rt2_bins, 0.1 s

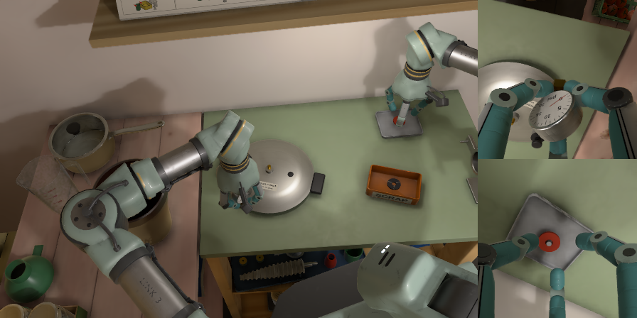R 582 -385 66, -1 0 -100, 21 98 0, 47, tips 0 -32 146, 27 16 147, -27 16 146. L 459 114 121, -1 0 -100, -42 91 1, 15, tips 0 17 146, 13 -6 146, -14 -6 146. Base. Camera -18 187 962, 57 -10 -82, -31 -95 -10

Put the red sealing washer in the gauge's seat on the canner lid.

0 129 127 127 128 128 128 171 128 128 128 128 128 128 128 128 128 128 128 128 128 128 128 255 128 128 128 128 128 128 128 128 128 128 128 128
